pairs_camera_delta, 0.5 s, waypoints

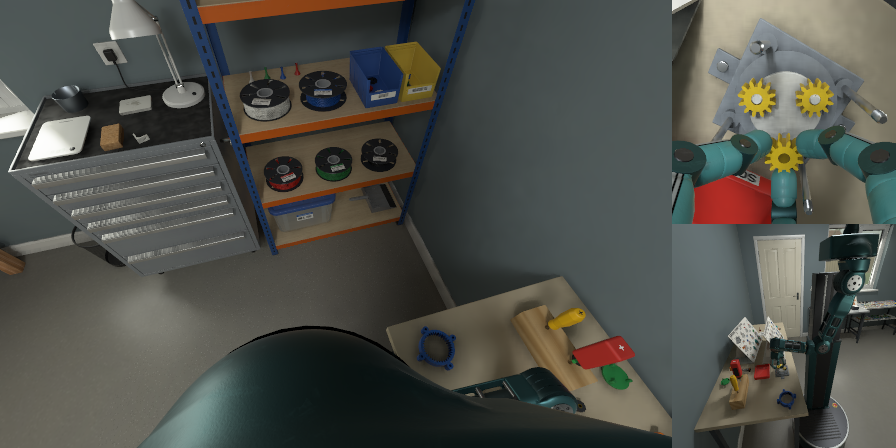R 353 467 636, -2 58 82, -25 -79 55, 21, tips 0 -18 152, 16 9 152, -16 9 151. Base. Camera 856, 0 -57 -82

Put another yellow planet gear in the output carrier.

position x=+0 y=+2 z=+3 rotation rx=+0.0 ry=+0.1 rz=-0.2 grip=-15 thumb thumb_x=+0 thumb_y=+11 thumb_z=-6 index index_x=-14 index_y=-8 index_z=-8 middle middle_x=+12 middle_y=-8 middle_z=-6 | base forward=+0 left=+0 turn_left=+0.0
